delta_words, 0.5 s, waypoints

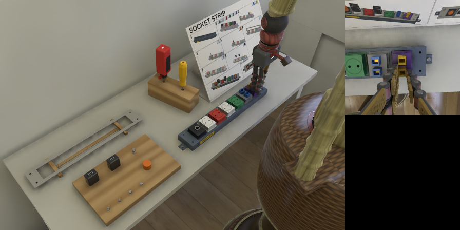R 329 815 940, 0 100 0, 73 0 68, 15. Base. Camera 879, 0 72 69, 100 0 0

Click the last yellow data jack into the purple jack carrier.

R down 10 near 1 tipaway 0 close 7 B500500500
